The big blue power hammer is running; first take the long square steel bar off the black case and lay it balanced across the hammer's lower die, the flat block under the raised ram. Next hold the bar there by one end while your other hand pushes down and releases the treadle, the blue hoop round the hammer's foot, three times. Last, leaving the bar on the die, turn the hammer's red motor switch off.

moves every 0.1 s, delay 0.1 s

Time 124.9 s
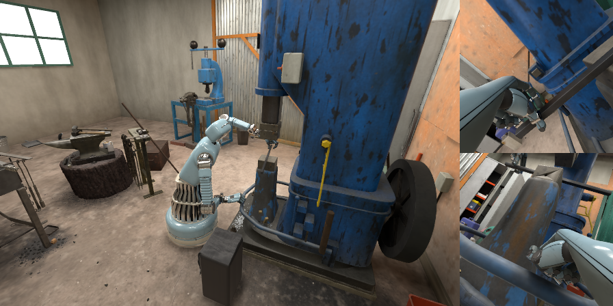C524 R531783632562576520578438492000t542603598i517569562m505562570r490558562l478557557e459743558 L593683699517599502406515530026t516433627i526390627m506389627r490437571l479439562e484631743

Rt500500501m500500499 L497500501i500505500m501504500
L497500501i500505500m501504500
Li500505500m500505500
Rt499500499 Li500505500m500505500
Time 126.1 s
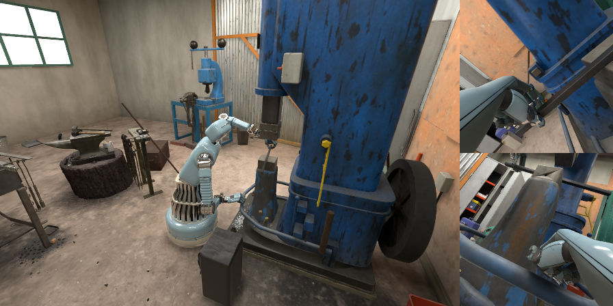C524 R531783632562576520578438492000t542603598i517569562m505562570r490558562l478557557e459743558 L592683700516599502406515530011t516426627i526399627m507398627r490437569l479439560e483629743

Rt500501499 Li499508498m500507497r500500496l501500497
Lt501488496r500500496l501500497
Lr500500496l501500497
R500502500 Lr500500496l500500497
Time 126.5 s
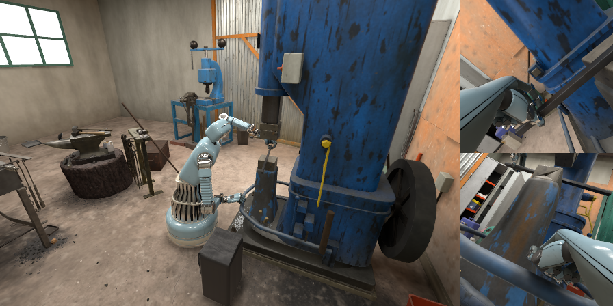C524 R531783632562576520578438492000t542603598i517569562m505562570r490558562l478557557e459743558 L592683700517599502406515530011t516426627i526399627m507398627r491438564l479439556e483629743

R500508500t500500501i499500500
R500517500 Lr499500497l500500497
R500528500
R500536499500499501500t500500499e505504516 L500499499r499499498l500499497
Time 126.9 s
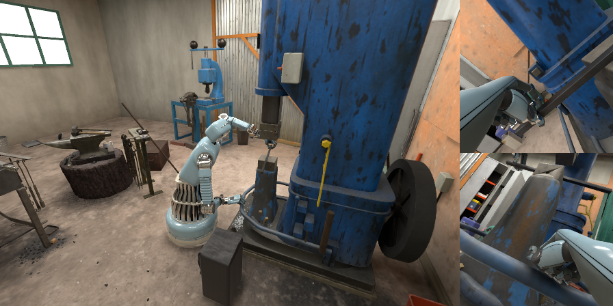C524 R531790633562576520578438492000t543603599i517569561m505562569r490558562l478557557e459744562 L592683700516599502406515530011t516426627i526399627m507398627r491438560l479439553e483629743

R500538499e506504519
R500535499i500499500e504505521
R501528499t499501499m501500501 Lr500498499
R501519499
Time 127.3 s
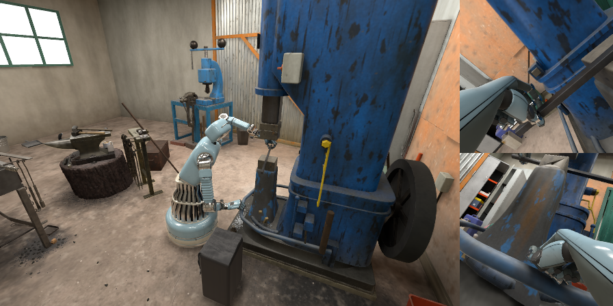C524 R531803633562576520579439492000t543602599i517569561m505563568r490558562l478557557e461746569 L592683700516599502406515530011t516426627i526399627m507398627r490437559l478438551e483630743

R500511499500500500500r500500501 L500499500
R500504499m501499501
R500497499
R501488499i500499500
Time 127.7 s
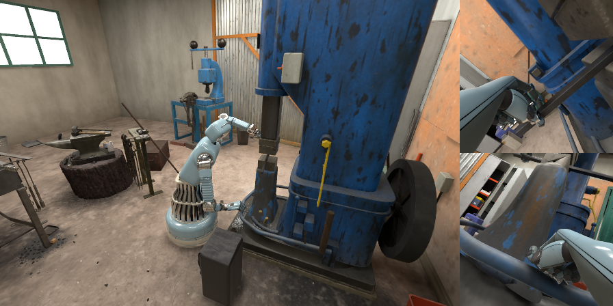C524 R531802633561577520579439493000t542603598i517569561m506563568r491558562l478557557e461746568 L592683700517599502406515530011t516426627i526399628m507398627r491436558l478438551e483629743

R501478498m500499501
R501470498e500496482
R501467499t500501499r500501501e501495482
R501470499t500500499m500500501r500501500e500496486
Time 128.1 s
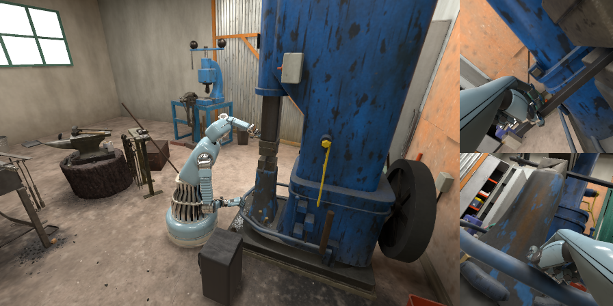C524 R531790633561577520579440493000t542603598i518569561m506562569r491558563l478557557e460744560 L592683700516599502406515530011t516426627i526399628m507398627r491436558l478438551e483629743

R501477499t500501499m500500501e500497490 Lt503489496r499499499
R500489499i501500500
R500502499m499501500
R500515500t499500500
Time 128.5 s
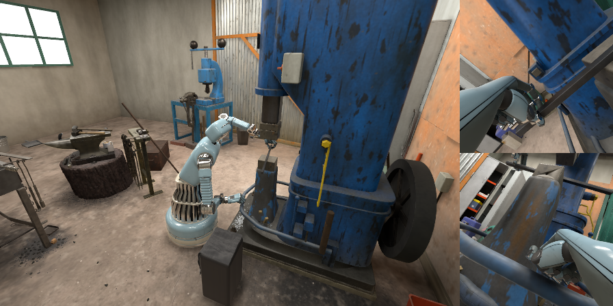C524 R531785632561577520579439492000t542603598i518569561m505562569r491559563l479557557e460743558 L592683700516599502406515530011t516426627i526399628m507398627r490436557l478438551e483629743

R500527501
R500536500
R500538499t500501499e505505522
R500535499r500499500e506504522
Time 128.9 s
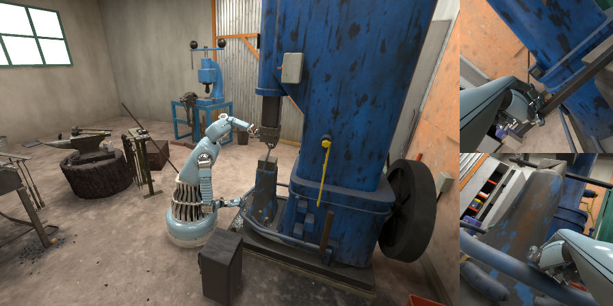C524 R531797632562576520578438492000t542603598i519569561m505563568r491559562l479557557e460745565 L592683700517599502406515530011t516426627i526399628m507398627r490436557l478438551e483629743

R501528499m501499502e504504518
R501519499t499501499
R500511499t499500499m502499502
R500504500
